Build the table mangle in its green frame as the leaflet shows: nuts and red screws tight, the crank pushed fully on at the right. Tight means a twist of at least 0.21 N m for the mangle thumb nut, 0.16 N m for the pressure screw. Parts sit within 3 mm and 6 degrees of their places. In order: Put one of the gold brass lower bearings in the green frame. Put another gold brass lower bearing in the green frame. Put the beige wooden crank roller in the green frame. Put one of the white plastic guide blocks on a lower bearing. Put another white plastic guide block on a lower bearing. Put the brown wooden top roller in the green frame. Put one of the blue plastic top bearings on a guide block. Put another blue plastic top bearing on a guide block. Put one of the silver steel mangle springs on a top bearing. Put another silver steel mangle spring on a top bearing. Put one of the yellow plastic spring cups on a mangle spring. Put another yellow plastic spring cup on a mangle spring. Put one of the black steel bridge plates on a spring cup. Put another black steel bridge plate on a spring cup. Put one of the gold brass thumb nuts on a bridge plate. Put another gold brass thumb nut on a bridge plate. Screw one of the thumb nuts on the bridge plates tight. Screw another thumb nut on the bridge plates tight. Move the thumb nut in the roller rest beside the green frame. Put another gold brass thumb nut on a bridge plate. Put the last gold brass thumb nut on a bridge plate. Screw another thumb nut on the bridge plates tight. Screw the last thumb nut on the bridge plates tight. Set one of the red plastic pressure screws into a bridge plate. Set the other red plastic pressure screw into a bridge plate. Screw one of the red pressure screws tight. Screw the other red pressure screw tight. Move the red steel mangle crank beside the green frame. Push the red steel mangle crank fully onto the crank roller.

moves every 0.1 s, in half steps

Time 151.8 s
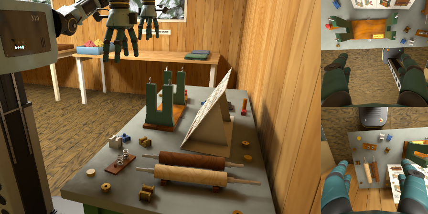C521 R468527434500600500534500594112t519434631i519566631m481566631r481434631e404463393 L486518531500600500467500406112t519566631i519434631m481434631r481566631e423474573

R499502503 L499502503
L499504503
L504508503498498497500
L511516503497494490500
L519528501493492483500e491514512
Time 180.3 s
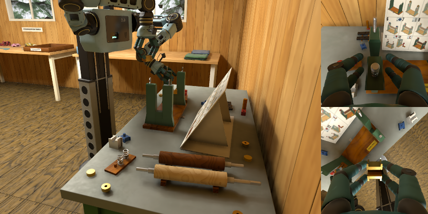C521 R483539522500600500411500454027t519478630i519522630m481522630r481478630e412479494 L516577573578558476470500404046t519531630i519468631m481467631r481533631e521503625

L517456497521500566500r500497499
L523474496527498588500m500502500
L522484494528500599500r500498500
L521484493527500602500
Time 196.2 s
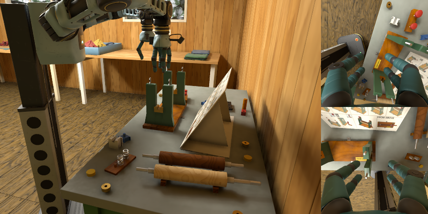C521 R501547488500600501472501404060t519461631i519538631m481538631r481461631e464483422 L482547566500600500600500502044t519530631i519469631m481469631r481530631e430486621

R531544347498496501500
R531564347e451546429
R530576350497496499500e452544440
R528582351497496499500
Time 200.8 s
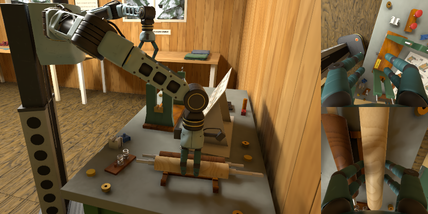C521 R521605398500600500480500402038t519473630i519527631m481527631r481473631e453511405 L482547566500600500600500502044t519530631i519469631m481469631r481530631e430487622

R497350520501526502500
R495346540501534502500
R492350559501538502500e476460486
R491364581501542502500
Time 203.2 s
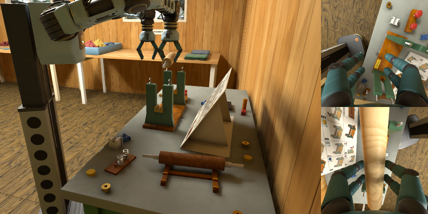C521 R510543526499600500401499517038t519473630i519527631m481527631r481473631e475483460 L482547566500600500600500502044t519530631i519469631m481469631r481530631e430486621

R491604549503520498500
R494616517503514498500
R495618503
R495616498
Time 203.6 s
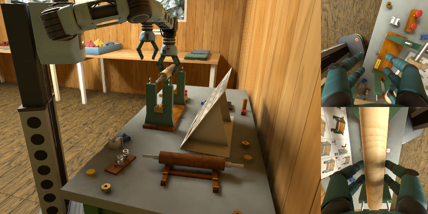C521 R509561535499600500404499529038t519473630i519527631m481527631r481473631e477491467 L482547566500600500600500502044t519530631i519469631m481469631r481530631e430486621

R496614500
R497610499
R495602498
R496580497
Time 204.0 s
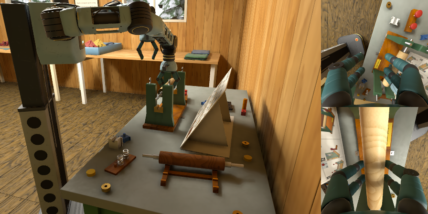C521 R509583536499600501404499529038t519473630i519527631m481527631r481473631e477501470 L482547566500600500600500502044t519530631i519469631m481469631r481530631e430486621

R495546496
hold
hold
R496498497
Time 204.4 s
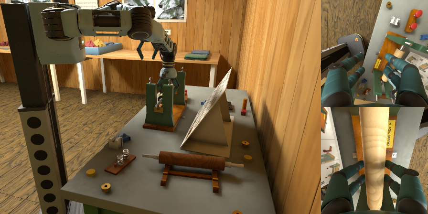C521 R509589535500600501404499529038t519473630i519527631m481527631r481473631e477504470 L482547566500600500600500502044t519530631i519469631m481469631r481530631e430486621

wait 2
R496502500
R496506500
R496510500
R496510497
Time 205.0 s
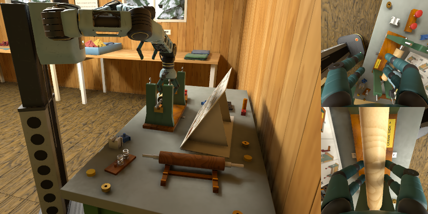C521 R509590536500600501404499529038t519473630i519527631m481527631r481473631e477505471 L482547566500600500600500502044t519530631i519469631m481469631r481530631e430486621

R496512497
R498512497
R498512497
R498512497
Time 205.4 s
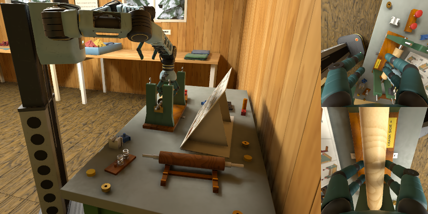C521 R509593536500600501404499529038t519473630i519527631m481527631r481473631e477506472 L482547566500600500600500502044t519530631i519469631m481469631r481530631e430486621

R496510497
R496510497
R495510496
Rm500473490r500526490
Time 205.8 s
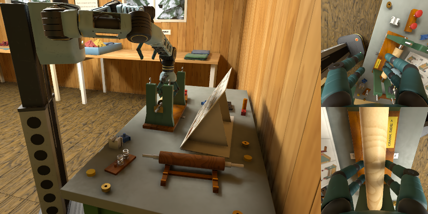C521 R509594536500600502404500529037t519473630i519527631m481527630r481473631e477507472 L482546566500600500600500502044t519530631i519469631m481469631r481530631e430486621

R498498497500500500500
hold
hold
hold
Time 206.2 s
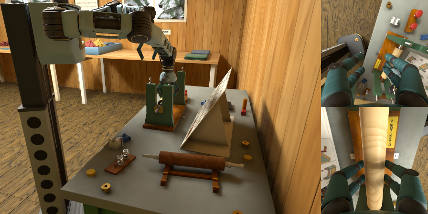C521 R509594536500600501404499529038t519473630i519527631m481527630r481473630e477507472 L482547566500600500600500502044t519530631i519469631m481469631r481530631e430486621

hold
hold
R495482498496498500500
R493472499t500517495i500472489r500527490
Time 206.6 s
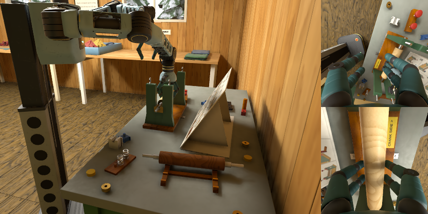C521 R509593536500600501404500529038t519473630i519527631m481527630r481473630e477507472 L482547566500600500600500502044t519530631i519469631m481469631r481530631e430486621

R493472499
hold
hold
R498496497
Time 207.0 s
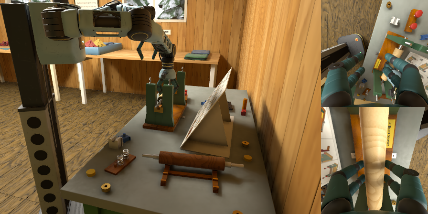C521 R508590536500600499404500528037t519473630i519527631m481527630r481473630e477505472 L482547566500600500600500502044t519530631i519469631m481469631r481530631e430486621

hold
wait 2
R496498493
R496502493
R496506493
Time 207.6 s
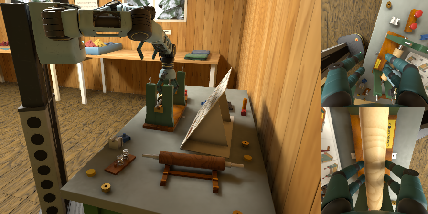C521 R508590536500600499404500528037t519473630i519527631m481527630r481473630e477505472 L482547566500600500600500502044t519530631i519469631m481469631r481530631e430486621

R497510495
R498512497
R496512497
R496512497
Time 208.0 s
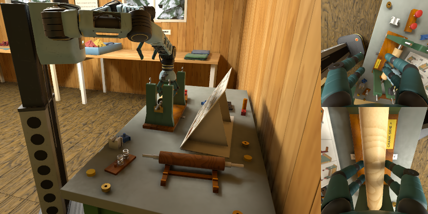C521 R509593536500600499404500528037t519473630i519527630m481527630r481473630e477506472 L482547566500600500600500502044t519530631i519469631m481469631r481530631e430486621

R496512497
R495514498
R495512498
R498498497500500500500
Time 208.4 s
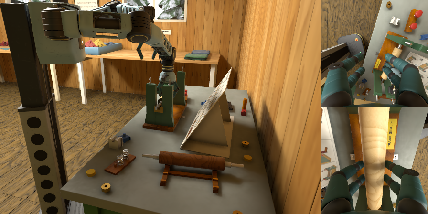C521 R509594536500600499404500529037t519473630i519526630m481526630r481473631e477507473 L482546566500600500600500502044t519530631i519469631m481469631r481530631e430486621

R496496497
hold
hold
hold
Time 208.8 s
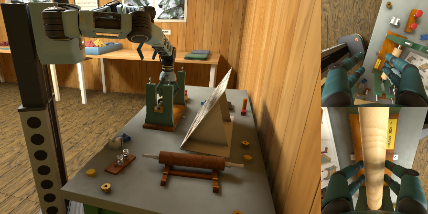C521 R509594536500600498404500529037t519473630i519526630m481526630r481473631e477507473 L482547566500600500600500502044t519530631i519469631m481469631r481530631e430486621

hold
R495486498503498498500i500472489m500472489r500529489
R495476498
R495474498t500518495
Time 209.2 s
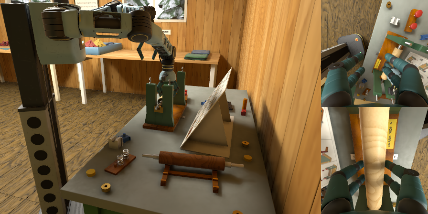C521 R508592536500600499404500528037t519473630i519526630m481526630r481473631e477506472 L482547566500600500600500502044t519530631i519469631m481469631r481530631e430486621

R495484496503500501500
hold
hold
hold
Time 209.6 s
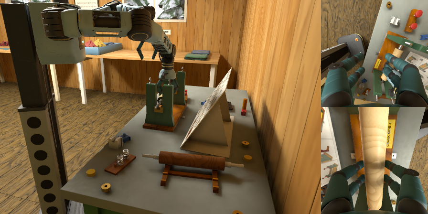C521 R508591536500600501404500528037t519473630i519526630m481526630r481473631e477505471 L482547566500600500600500502044t519530631i519469631m481469631r481530631e430486621

R496496497
hold
hold
hold
R496496497
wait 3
R498498501
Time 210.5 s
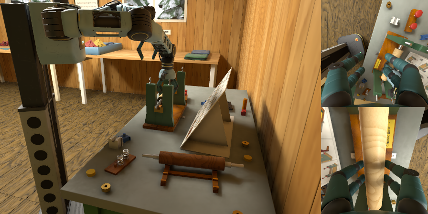C521 R508590536500600501404500528037t519473630i519526630m481526630r481473631e477505471 L482547566500600500600500502044t519530631i519469631m481469631r481530631e430486621

R499500503
R499506503
R498510501
R498512497501500497500
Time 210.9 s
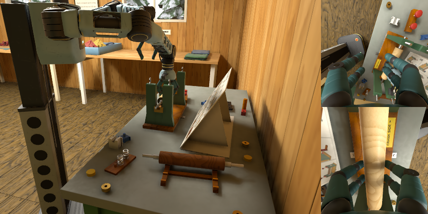C521 R508592537500600501404499528037t519473630i519526630m481526630r481473631e477506472 L482547566500600500600500502044t519530631i519469631m481469631r481530631e430486621

R496512497
R495512496
R496512497
R496514497
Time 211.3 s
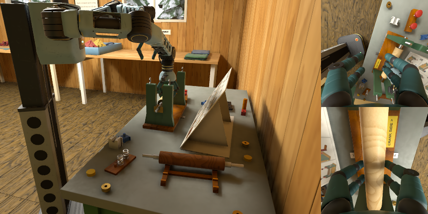C521 R509594537501600501404501528037t519473631i519526630m481526630r481472631e477507472 L482547566500600500600500502044t519530631i519469631m481469631r481530631e430486621

R495516498
R496496497500500500500
R496496497
hold
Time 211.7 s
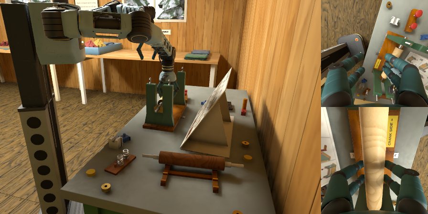C521 R509594537501600502404500529037t519473631i519526630m481526630r481472631e477507472 L482547566500600500600500502044t519530631i519469631m481469631r481530631e430486621

hold
hold
hold
R495486498497500502500
R493476499495500503500i500472489r500530488
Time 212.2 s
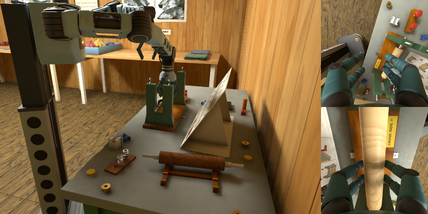C521 R509593537500600501404500529037t519473631i519526630m481526630r481472631e477507472 L482547566500600500600500502044t519530631i519469631m481469631r481530631e430486621

R493474499
hold
hold
hold
hold
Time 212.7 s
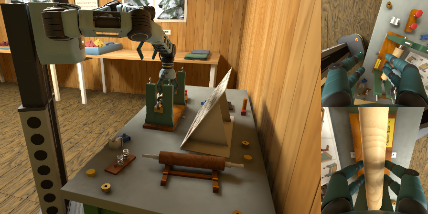C521 R508590537499600499404500529037t519473631i519526630m481526630r481472631e477506473 L482547566500600500600500502044t519530631i519469631m481469631r481530631e430486621

R498498497
R497498495
R496498489
R494500485
R495504487
R496508493
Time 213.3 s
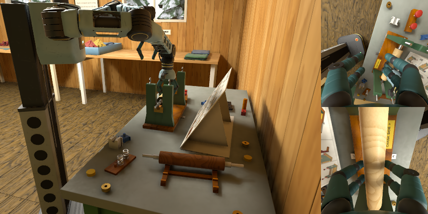C521 R508591535500600499404500529037t519473631i519526630m481526630r481472631e477505471 L482547566500600500600500502044t519530631i519469631m481469631r481530631e430486621

R495510496
R496512497
R498512497
R496514497
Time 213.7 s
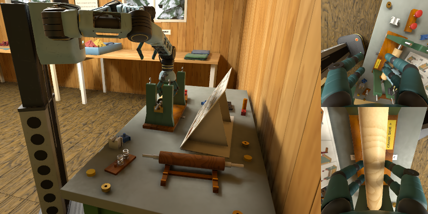C521 R508593535500600499404500529037t519472631i519526630m481526630r481472631e477507472 L482547566500600500600500502044t519530631i519469631m481469631r481530631e430486621

R495514498
R493514499
R496496497500500500500
R496496497
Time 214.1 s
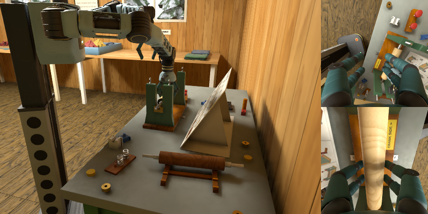C521 R508594535500600499404500529037t519472631i519526630m481526630r481472631e477507472 L482546566500600500600500502044t519530631i519469631m481469631r481530631e430486621

hold
hold
hold
hold
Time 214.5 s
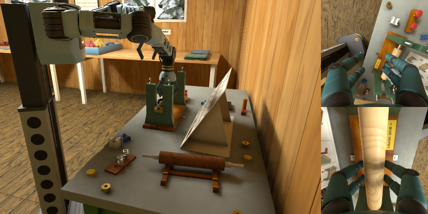C521 R508594535499600498404500529037t519473631i519526630m481526630r481472631e477507472 L482547566500600500600500502044t519530631i519469631m481469631r481530631e430486621

R493486499504498500500
R493474499
R495474498
hold
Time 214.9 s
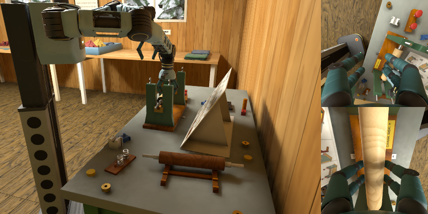C521 R508591536499600500404500528037t519473631i519526630m481526630r481472631e477505471 L482547566500600500600500502044t519530631i519469631m481469631r481530631e430486621

R496494497502500499500
hold
hold
R498496497
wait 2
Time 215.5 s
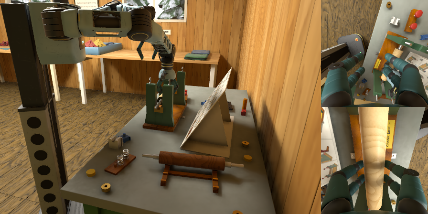C521 R508590536500600501404500528037t519473631i519526630m481526630r481472631e477505470 L482547566500600500600500502044t519530631i519469631m481469631r481530631e430486621

hold
R500498496
hold
hold
hold
